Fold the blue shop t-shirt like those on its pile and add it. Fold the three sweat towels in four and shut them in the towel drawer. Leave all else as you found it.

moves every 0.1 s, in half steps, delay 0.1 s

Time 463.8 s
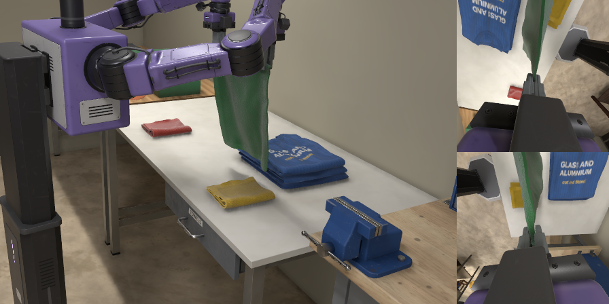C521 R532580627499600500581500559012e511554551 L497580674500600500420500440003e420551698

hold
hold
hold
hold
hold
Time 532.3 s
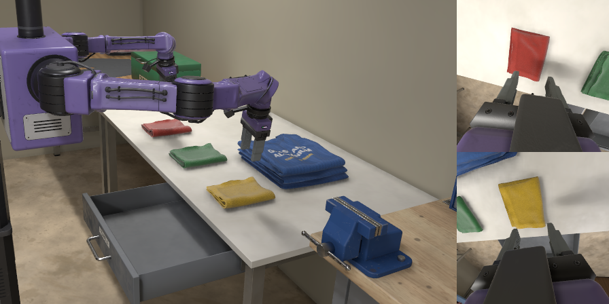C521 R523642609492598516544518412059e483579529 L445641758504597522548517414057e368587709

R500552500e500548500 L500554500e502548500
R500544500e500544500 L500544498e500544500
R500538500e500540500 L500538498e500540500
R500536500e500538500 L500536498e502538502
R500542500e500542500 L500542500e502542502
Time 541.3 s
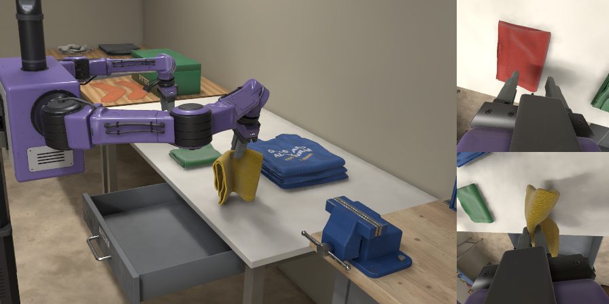C521 R511643615484594529544533417012e483590523 L445659758504597522548517414057e368605709

hold
hold
hold
hold
R498500500
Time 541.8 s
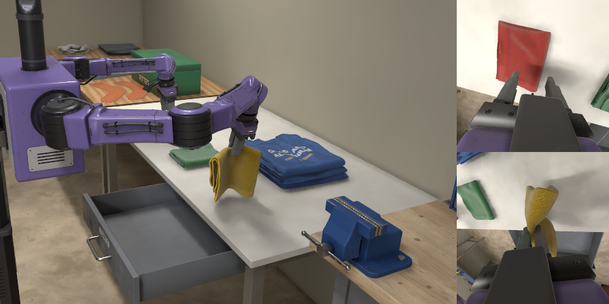C521 R510641614483594530544534417012e483590522 L445659758504597522548517414057e368605709

hold
hold
hold
hold
hold
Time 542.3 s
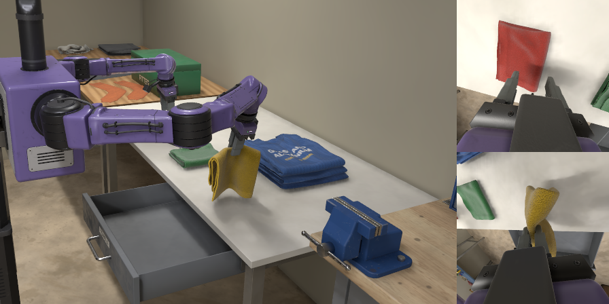C521 R510641615483594530544534417012e483590522 L445659758504597522548517414057e367605709

hold
hold
hold
hold
hold
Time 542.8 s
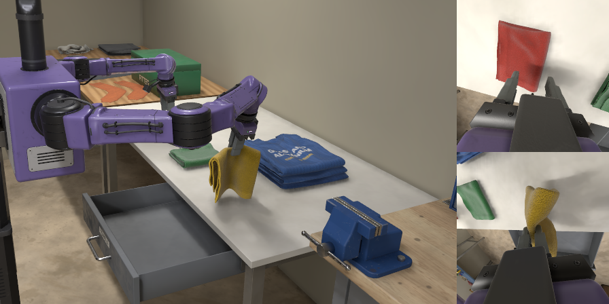C521 R510641615483594530544534417012e483590522 L445659758504597522548517414057e367605709

hold
hold
hold
hold
hold
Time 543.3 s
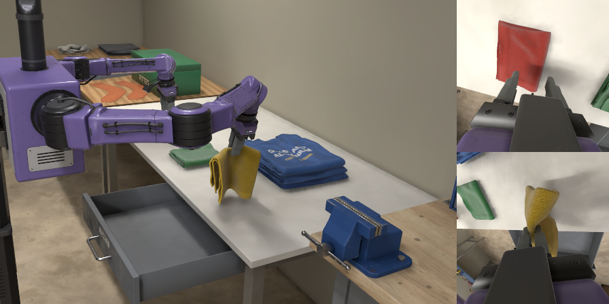C521 R510641615483594530544534417012e483590522 L445659758504597522548517414057e367605709

hold
hold
hold
hold
hold
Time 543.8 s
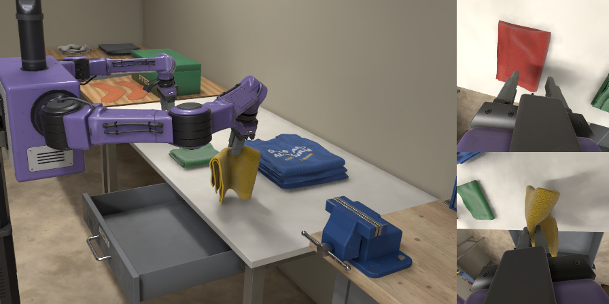C521 R510641615483594530544534417012e483590522 L445659758504597522548517414057e367605709

hold
hold
hold
hold
hold
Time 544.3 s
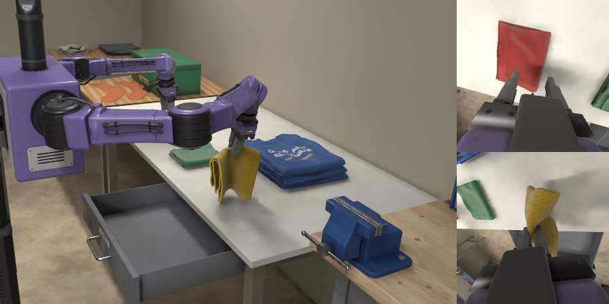C521 R510641615483594530544534417012e483590522 L445659758504597522548517414057e367605709

hold
hold
hold
hold
hold
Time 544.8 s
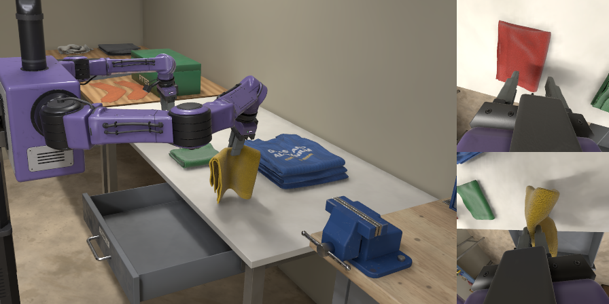C521 R510641615483594530544534417012e483590522 L445659758504597522548517414057e367605709

hold
R490498492
R477496483502500500500
R461494472
R450494464
